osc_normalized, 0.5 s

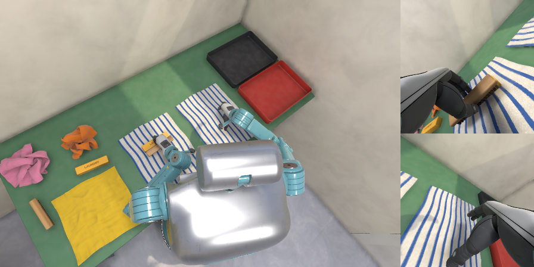R 449 -149 938, 0 0 -100, 100 0 0, 96, tips 15 -12 123, 21 106 124, 4 106 125. L 377 175 868, 21 20 -96, -86 -44 -28, 26, tips 15 -25 125, 21 -66 126, 4 -66 126. Base. Camera -17 192 1939, 36 -19 -91, -19 -97 13

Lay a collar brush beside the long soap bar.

[0.000, 0.000, 0.000, 0.000, 0.000, 0.000, -1.00, 0.000, 0.000, 0.000, 0.000, 0.000, 0.000, 0.000, 0.000, 0.000, -0.004, -0.002, -0.016, -0.004, -0.006, 0.013, 0.76, 0.000, 0.000, 0.000, 0.000, 0.000, 0.000, 0.000, 0.000, 0.000, 0.000, 0.000, 0.000]
